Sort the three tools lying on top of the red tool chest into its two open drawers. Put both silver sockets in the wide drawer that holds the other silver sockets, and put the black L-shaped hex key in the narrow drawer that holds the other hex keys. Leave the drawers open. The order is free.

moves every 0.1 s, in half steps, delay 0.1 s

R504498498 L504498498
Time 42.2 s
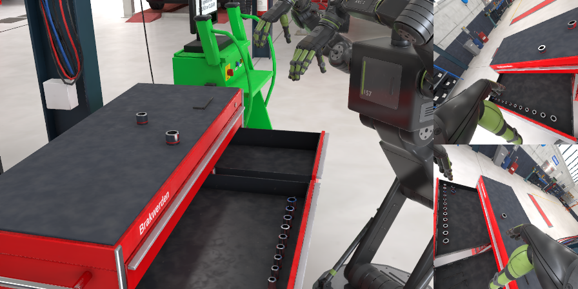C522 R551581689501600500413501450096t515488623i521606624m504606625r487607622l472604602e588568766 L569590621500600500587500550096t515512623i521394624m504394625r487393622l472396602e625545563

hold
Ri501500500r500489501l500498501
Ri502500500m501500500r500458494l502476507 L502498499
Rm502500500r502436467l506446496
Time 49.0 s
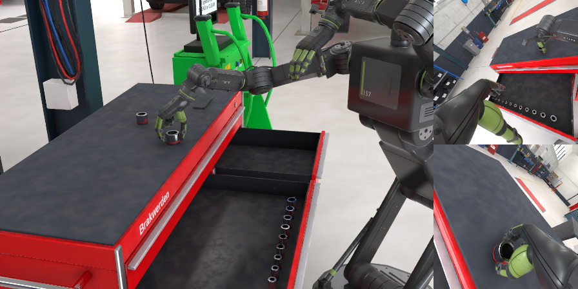C522 R462648641500600500403500474040t515519624i524574625m506573625r490541566l479539559e539617700 L569590621500600500587500550096t515512623i521394624m504394625r487393622l472396602e625545564

R504478500t502522495i499489498m500490497r500500497l501500497
R502462499t502520495r500500497l501500498
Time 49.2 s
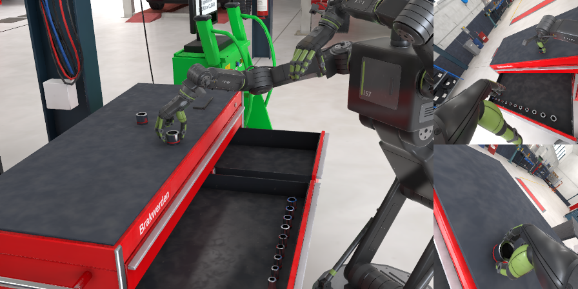C522 R463647641500600500403500474038t515520624i524574625m506573625r490541563l479540557e539616701 L569590621501600500587500550096t515512623i521394624m504394625r487393622l472396602e625545564

R502452499t502521495i499487498m500488497l500500498
R504456498r500500497l500500498
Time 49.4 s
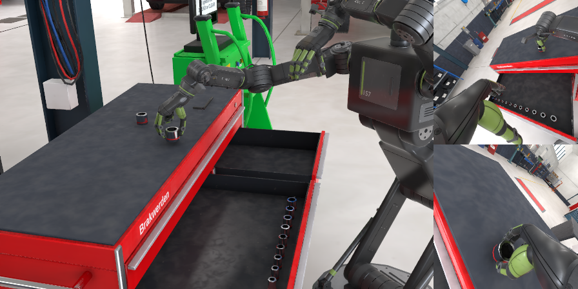C522 R462642641500600500403500474038t515520624i524573625m506572625r490541562l479540556e538614700 L568590621501600500587500550096t515512623i521394624m504394625r487393622l472396602e625545564

R505472498r500500497l500500498
R504486498
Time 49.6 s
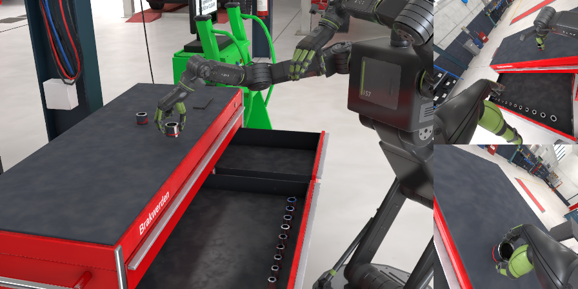C522 R462639641500600500403500474037t515520624i524573626m506572626r490540560l479540555e538613700 L569590621500600500587500550096t515512623i521394624m504394625r487393622l472396602e625545564

Rm500490496r500501497l500501498
hold
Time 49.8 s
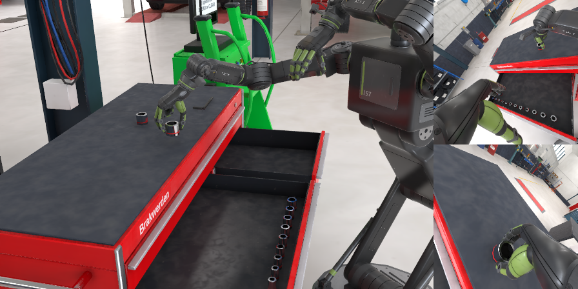C522 R462639641500600500403500474037t515520624i524573626m506572626r490541559l479540554e538613700 L569590621500600500587500550096t515512623i521394624m504394625r487393622l472396602e625545564

R508496499
R527494492t501522495r500501498l500501498
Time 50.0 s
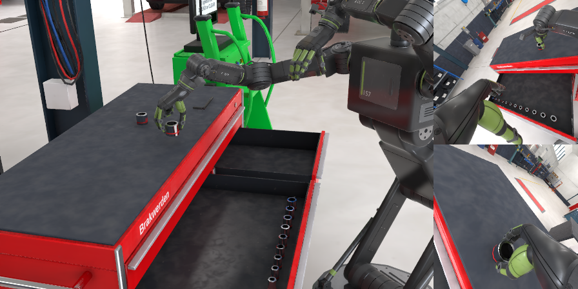C522 R463639641500600500403500474037t515520624i524573626m506572625r490541558l478541553e538613700 L568590621501600500587500550096t515512623i521394624m504394625r487393622l472396602e625545564

R548494485
R572494475500502500500e507526512
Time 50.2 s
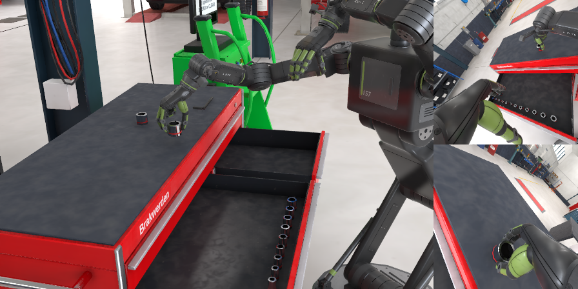C522 R467639639500600500403500474037t515520624i524573626m506572625r490542556l478541551e538614702 L568590621501600500587500550096t515512623i521394624m504394625r487393622l472396602e625545564

R591494469
R602496464
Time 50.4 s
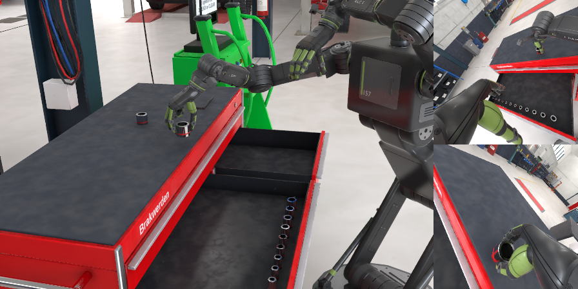C522 R477639636500600500403499475037t515520624i524573626m506572625r490542556l478541551e539618704 L569590621500600500587500550096t515512623i521394624m504394625r487393622l472396602e625545563

R605500465502502499500
R603514466
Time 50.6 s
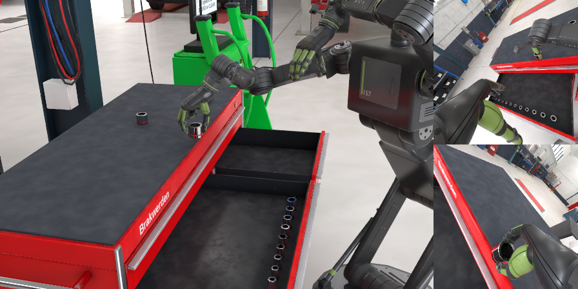C522 R488639633499600500403499476037t515520624i524573626m506572625r490542556l478541551e540620705 L569590621500600500587500550096t515512623i521394624m504394625r487393622l472396602e625545563

R597528466
R589546469e507520501
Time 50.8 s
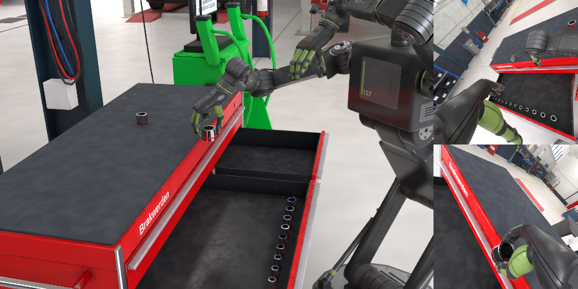C522 R498642630499600500403499476037t515520624i524573626m506572625r490542556l478541551e541623705 L569590621500600500587500550096t515512623i521394624m504394625r487393622l472396602e625545564

R580562473e510526502
R567578479
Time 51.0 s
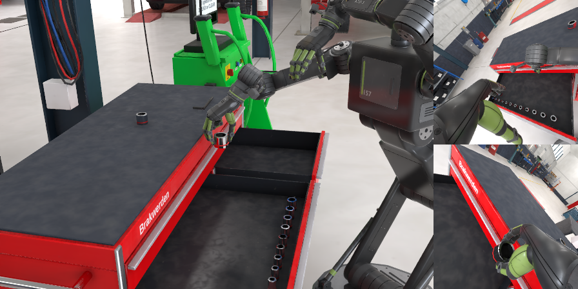C522 R505647627499600500403499476037t515520624i524573626m506572625r490542556l478541551e541624705 L569590621500600500587500550096t515512623i521394624m504394625r487393622l472396602e625545564

R557588481
R549592483502502499500
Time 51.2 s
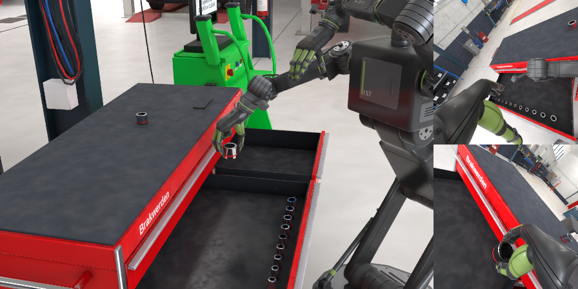C522 R513659625500600500403500476037t515520624i524573626m506572625r490542556l478541551e544630706 L569590621501600500587500550096t515512623i521394624m504394625r487393622l472396602e625545564

R543594483t503522495i498488497r499501500
R540598487500500500500
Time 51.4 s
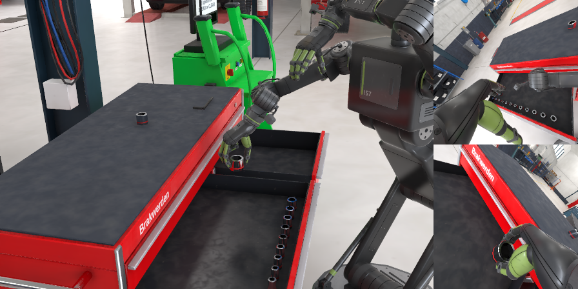C522 R518669623500600500403500477037t515520624i524573626m506572625r490542556l478541551e546635705 L569590621501600500587500550096t515512623i521394624m504394625r487393622l472396602e625545564

R535598489
R529598492e516528497
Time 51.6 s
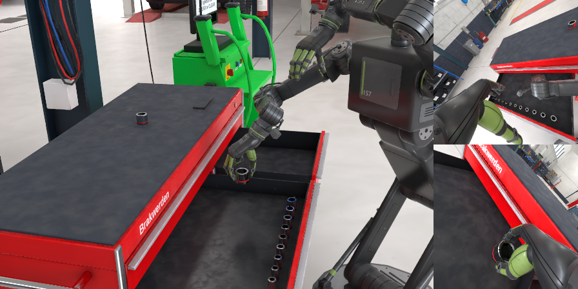C522 R521681622500600500403500477037t516520624i524573626m506572625r490543556l478541551e549639705 L569590621500600500587500550096t515512623i521394624m504394625r487393622l472396602e625545564

R522598495e514522496
R512592497e508512494
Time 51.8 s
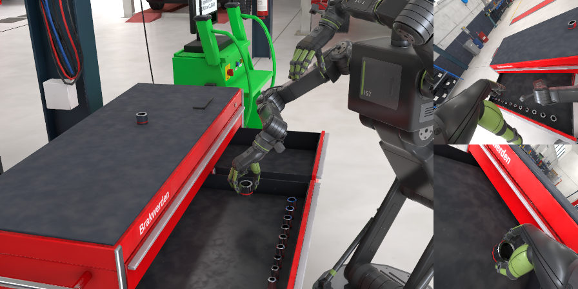C522 R524692622501600500403501476037t516520624i524573626m506572625r490543556l478541551e550642705 L569590621500600500587500550096t515512623i521394624m504394625r487393622l472396602e625545564

R506582499e508512492
R502558499e508512492
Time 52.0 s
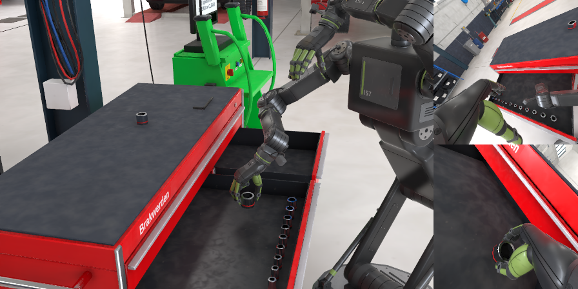C522 R524701621501600500403501476037t516520624i524573626m506572625r490543556l478541551e551643704 L569590621500600500587500550096t515512623i521394624m504394625r487393622l472396602e625545564

R503538501e503506492
R500522500e497498493
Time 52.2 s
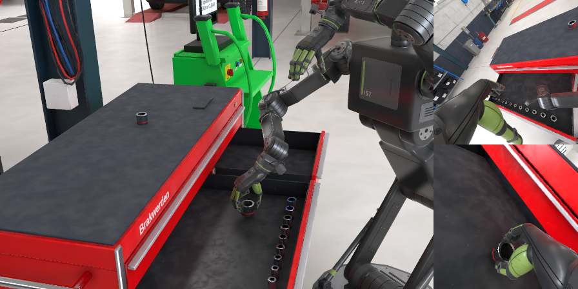C522 R524706621501600500403501476037t516520624i524573626m506572625r490543556l478541551e552644704 L569590621500600500587500550096t515512623i521394624m504394625r487393622l472396602e625545564

R502516499e497496493
R503508501e498498495
